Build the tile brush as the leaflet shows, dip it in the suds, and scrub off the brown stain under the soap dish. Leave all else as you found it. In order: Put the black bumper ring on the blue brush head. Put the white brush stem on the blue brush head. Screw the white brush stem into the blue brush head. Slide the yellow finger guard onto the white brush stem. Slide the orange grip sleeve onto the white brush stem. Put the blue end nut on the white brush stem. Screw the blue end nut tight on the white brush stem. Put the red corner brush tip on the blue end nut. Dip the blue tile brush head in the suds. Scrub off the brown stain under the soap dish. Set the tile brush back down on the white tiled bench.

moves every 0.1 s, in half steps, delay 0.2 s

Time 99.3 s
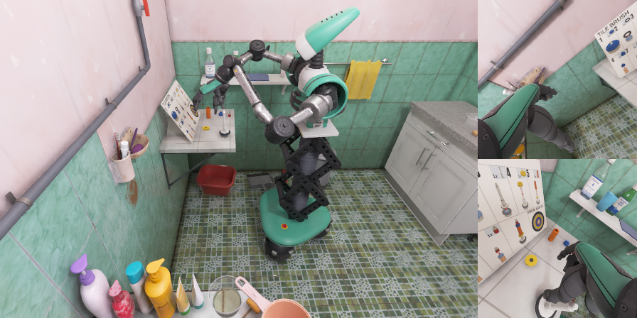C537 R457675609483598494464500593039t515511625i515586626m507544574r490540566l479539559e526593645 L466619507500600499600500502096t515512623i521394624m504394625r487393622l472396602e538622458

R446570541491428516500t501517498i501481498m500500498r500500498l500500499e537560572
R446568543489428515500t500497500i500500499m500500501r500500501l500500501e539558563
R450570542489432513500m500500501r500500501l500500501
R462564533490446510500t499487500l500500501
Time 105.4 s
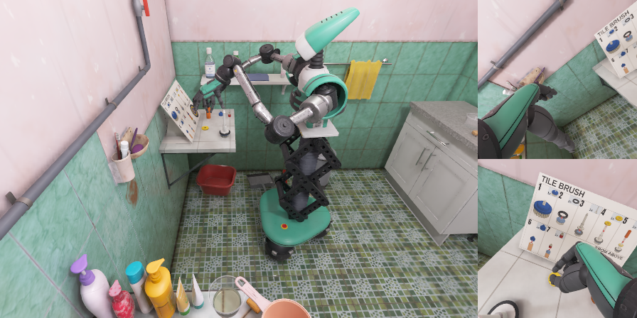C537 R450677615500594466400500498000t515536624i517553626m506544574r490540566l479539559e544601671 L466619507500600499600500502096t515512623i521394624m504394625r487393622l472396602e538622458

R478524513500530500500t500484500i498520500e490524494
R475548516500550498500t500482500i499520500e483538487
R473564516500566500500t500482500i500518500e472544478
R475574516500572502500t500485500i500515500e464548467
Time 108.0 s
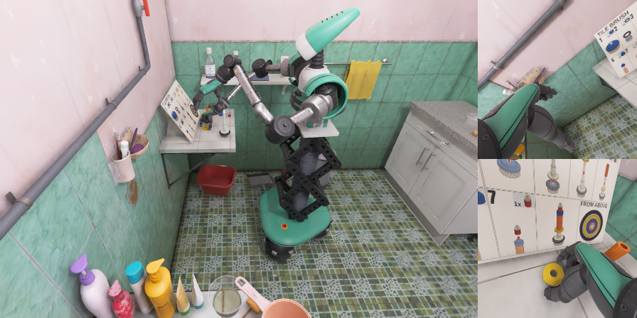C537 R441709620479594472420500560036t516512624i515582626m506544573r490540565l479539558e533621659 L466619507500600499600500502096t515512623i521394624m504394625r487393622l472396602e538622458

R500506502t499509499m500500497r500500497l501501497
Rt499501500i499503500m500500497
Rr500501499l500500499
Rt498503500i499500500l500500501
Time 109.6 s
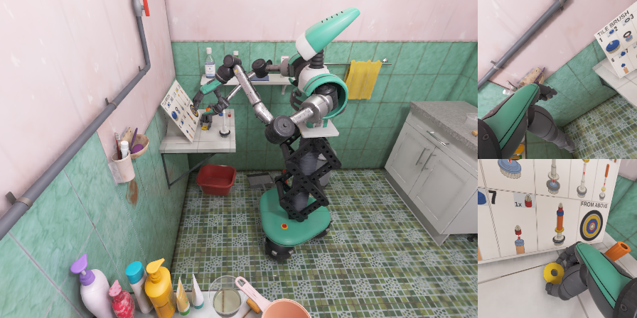C537 R441709620479594472420500561029t516517625i515578626m506544569r490541561l479540556e533621659 L466619507500600499600500502096t515512623i521394624m504394625r487393622l472396602e538622458

R500482500
R500468500
R500454500t500503500
R500434500500498500500i500499500
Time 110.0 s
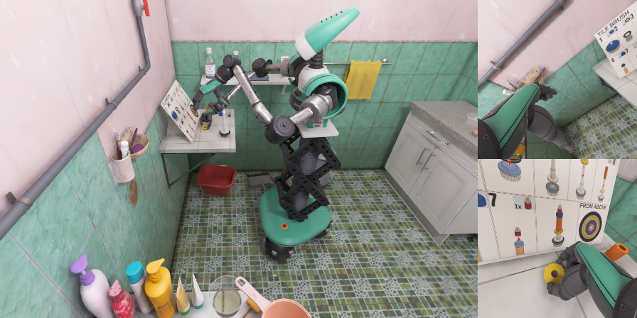C537 R441707620479594473420500561023t515521624i515575625m506544569r490541561l479540556e534619660 L466619507500600499600500502096t515512623i521394624m504394625r487393622l472396602e538622458

R502422498500492498500t501500501i500500501m500500505r500499505l500499504e513458522
R505416495500472498500t500503501i500497501e523450530
R510418492500450500500
R514442491500454500500t500505500i500495500
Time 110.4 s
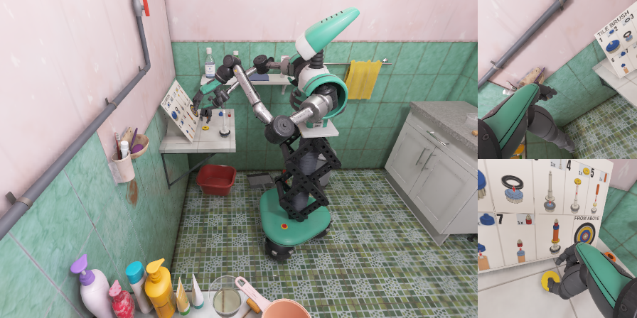C537 R442692620482594471416500554021t515523625i515574625m506544573r490540565l478539559e537612665 L466619507500600499600500502096t515512623i521394624m504394625r487393622l472396602e538622458

R509472496t500506500i500494500
Rt500506500i500494500
Rt500505500i500494500
Rt500505500i500494500
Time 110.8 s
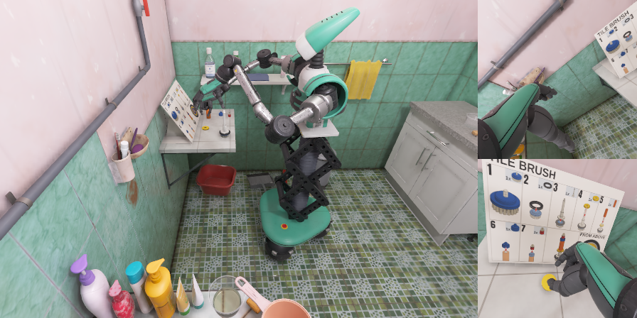C537 R444684619488594468407500536013t515528625i515569626m506544574r490540566l478539560e540608669 L466619507500600499600500502096t515512623i521394624m504394625r487393622l472396602e538622458

Rt500505500i500494500
Rt500505500i500494500
Rt500506500i501494500
Rt500506500i501494500
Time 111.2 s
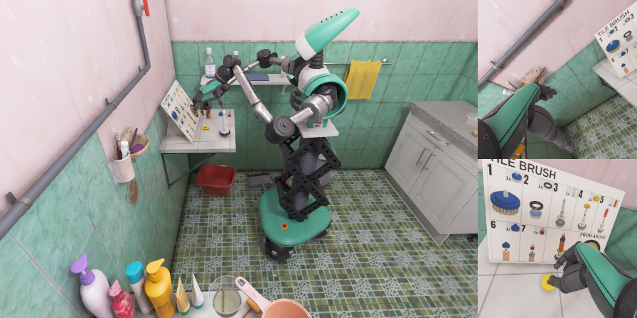C537 R444684619488594468407500536003t515535625i515562626m506544574r490540566l478539560e540608669 L466619507500600499600500502096t515512623i521394624m504394625r487393622l472396602e538622458

Rt500506500i501493500
R500500500502498500500t500496499i500502499
R496500501504488499500t500488499i499509499
R492502502508476498500t500483499i499516499
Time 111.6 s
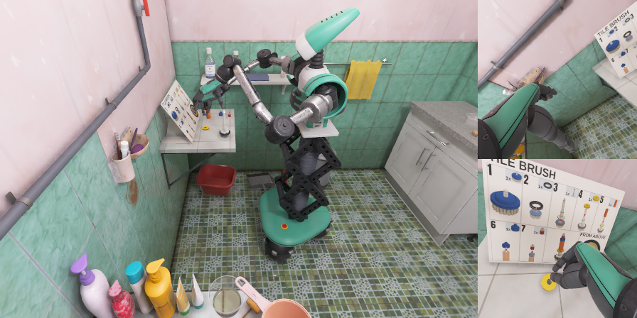C537 R444684619488594468407500536000t515541625i516555626m506544574r490540566l478539560e540608668 L466619507500600499600500502096t515512623i521394624m504394625r487393622l472396602e538622458

R492510500512458497500t500481500i499518500
R492520500518444496500t500481500i499518500
R494524499520436498500t500484500i499515500
R494526499521434501500
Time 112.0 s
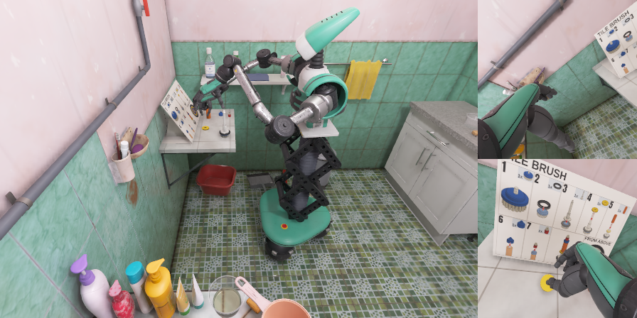C537 R443686619496596473401500516021t515522624i516572625m506544574r490540566l478539560e538608666 L466619507500600499600500502096t515512623i521394624m504394625r487393622l472396602e538622458

R496526499519434504500
R498526500520434506500
R498526500520434508500
R500528498519436510500
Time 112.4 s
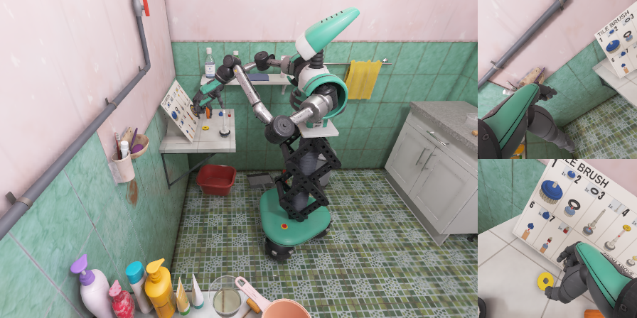C537 R442691619504599487404500471039t515509624i515584625m506544574r490540566l478539560e535614663 L466619507500600499600500502096t515512623i521394624m504394625r487393622l472396602e538622458

R500534500514448509500
R500536500510464506500
R500524502505482505500
hold
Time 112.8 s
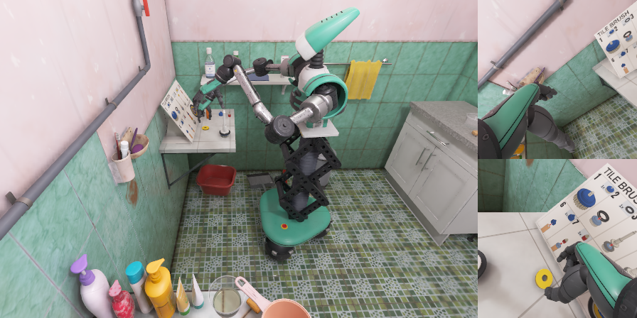C537 R441697619501600499423500436040t515509624i515584625m506544574r490540566l478539560e533622659 L466619507500600499600500502096t515512623i521394624m504394625r487393622l472396602e538622458

hold
hold
hold
R500502500
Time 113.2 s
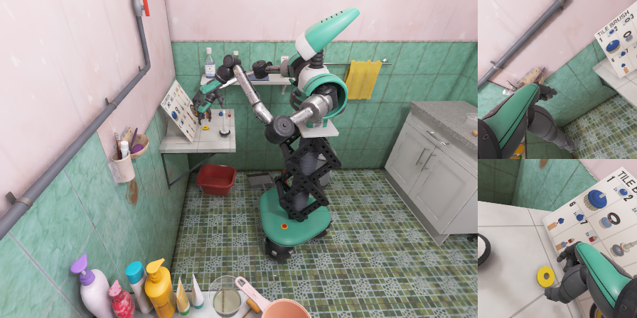C537 R441699619500600500427500432040t515509624i515584625m506544574r490540566l478539560e533623659 L466619507500600499600500502096t515512623i521394624m504394625r487393622l472396602e538622458

R500516500
R500532500
R500540502e493516485
R500536502
R500528500500500500500
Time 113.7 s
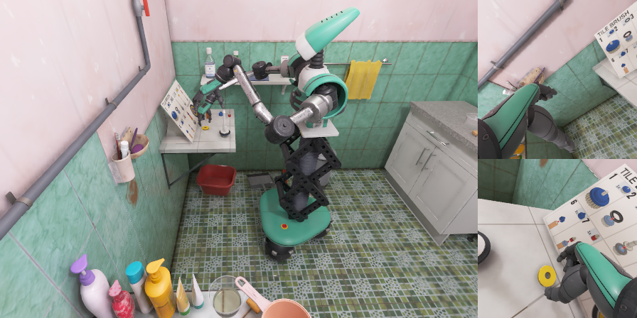C537 R441705620500600500427500432040t515509624i515584625m506544574r490540566l478539560e533625657 L466619507500600499600500502096t515512623i521394624m504394625r487393622l472396602e538622458

R502524500
hold
hold
hold
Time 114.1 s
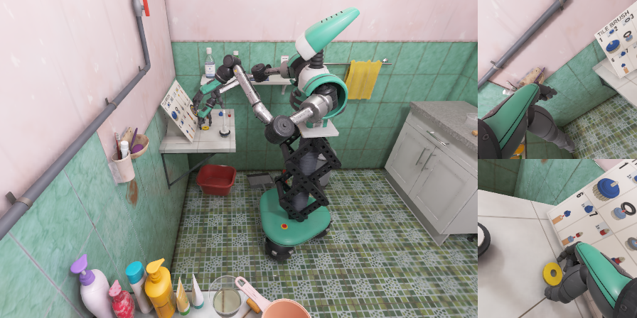C537 R441709620500600500427500432040t515509624i515584625m506544574r490540566l478539560e532628655 L466619507500600499600500502096t515512623i521394624m504394625r487393622l472396602e538622458

R500502500
hold
Ri501501500
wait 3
Rt500505500i500495500
hold
hold
R500504500t500504500i500495500
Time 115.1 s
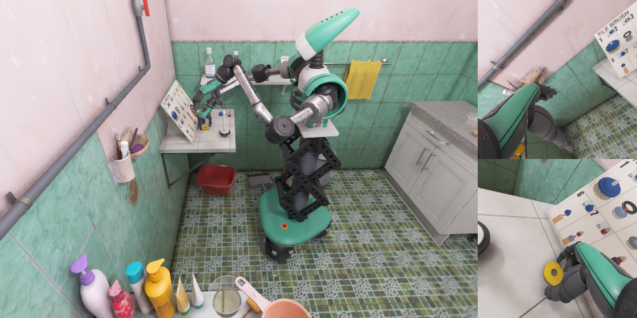C537 R441709620500600500426500432036t515512624i515582625m506544574r490540566l478539560e532628655 L466619507500600499600500502096t515512623i521394624m504394625r487393622l472396602e538622458

Rt500504500i500495500
Ri500495500
Rt500504500i500495500
Rt500504500i500495500
Rt500504500i500495500
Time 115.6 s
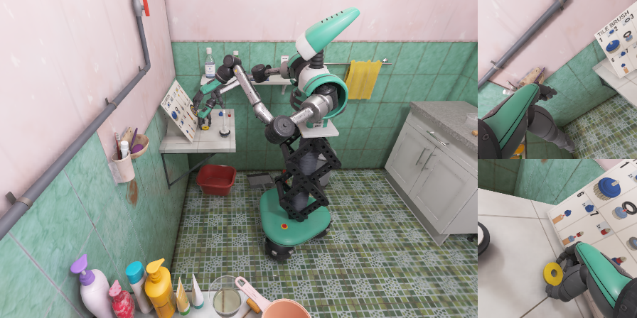C537 R441709619500600500427500432031t515515624i515578625m506544574r490540566l478539560e532628655 L466619507500600499600500502096t515512623i521394624m504394625r487393622l472396602e538622458

Rt500504500i500495500
Rt500503500i500497500r500500499
Rt500504500i501496500m500500497r500500497l501500498
Rt500505499i501495499
Rm500500497r500500497l501500497
Rm500500497r500501497
hold
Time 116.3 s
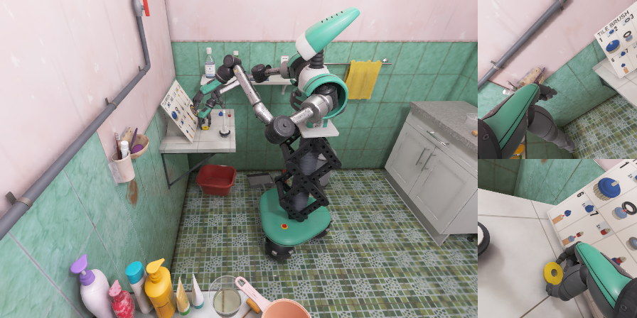C537 R441709619500600500427500432029t515516624i515577625m506544571r490540563l479539557e532628655 L466619507500600499600500502096t515512623i521394624m504394625r487393622l472396602e538622458

Rt500504500i500495500m500500498l500501499
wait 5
R500502502
R500500502
R500496502
R500492502
R500484500
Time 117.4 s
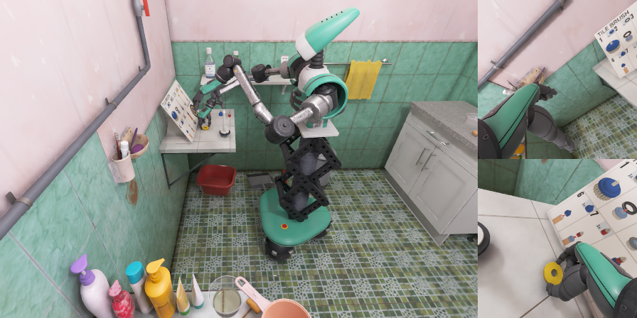C537 R441709620500600500427500432029t515516624i515576625m506544569r490541561l479540556e532628655 L466619507500600499600500502096t515512623i521394624m504394625r487393622l472396602e538622458

R502480498
R500478498
R500480500
R500488500
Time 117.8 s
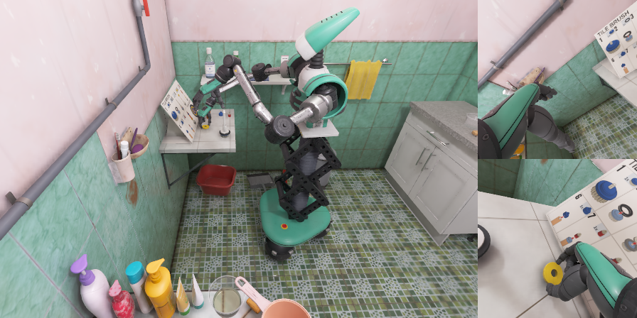C537 R441705620500600500426500432029t515516624i515576625m506544569r490541561l479540556e532626657 L466619507500600499600500502096t515512623i521394624m504394625r487393622l472396602e538622458

hold
R500498500
hold
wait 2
R500478500
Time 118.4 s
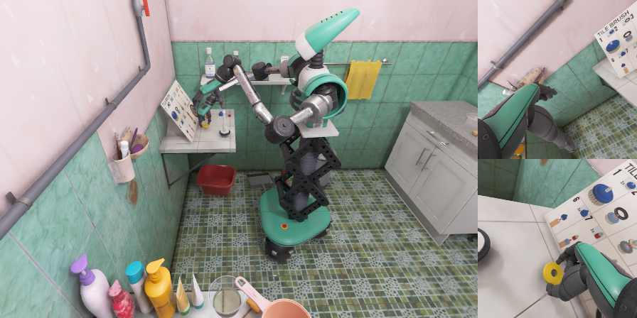C537 R441704620500600500427500432029t515516624i515576625m506544569r490541561l479540556e533625657 L466619507500600499600500502096t515512623i521394624m504394625r487393622l472396602e538622458

R502454500500498500500
R507422494500490500500
R519404485500478498500e512456524
R539396473498462498500e516454527
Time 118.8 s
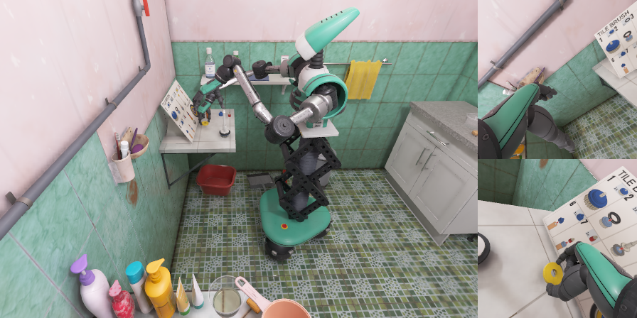C537 R441696619500600500428500430029t515516624i515576625m506544569r490541561l479540556e534621660 L466619507500600499600500502096t515512623i521394624m504394625r487393622l472396602e538622458

R561400460498450498500
R575406450500444500500
R580408447500444498500
R582410445500444498500
